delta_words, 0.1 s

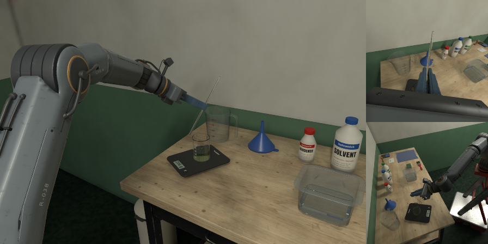R 50 368 978, 77 56 32, 39 0 -92, 5. Camera 619, -3 40 92, 100 6 0

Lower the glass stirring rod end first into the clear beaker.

R right 24 up 3 away 26 tipaway 2 ccw 4 tipright 5 close 5
